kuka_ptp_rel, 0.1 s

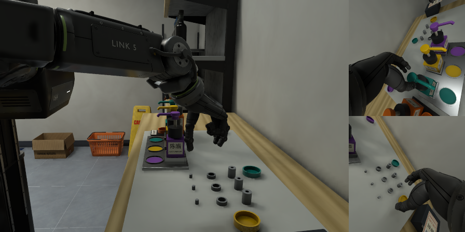R joints 119 74 -122 116 81 -48 24, 501 -290 1035, 0 0 -100, 93 38 0, 59, tips 13 3 104, 20 75 105, 5 75 105, -8 33 55, -18 32 50. L joints 118 61 -118 119 91 -45 21, 481 169 1059, -4 -4 -100, -77 63 1, 34, tips 13 -16 104, 20 -62 106, 5 -62 105, -8 -35 50, -19 -34 45. Torso joints 748. Base. Camera 379 -780 1217, 11 96 -24, 99 -11 0

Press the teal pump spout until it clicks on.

R: GRIP(59.6)
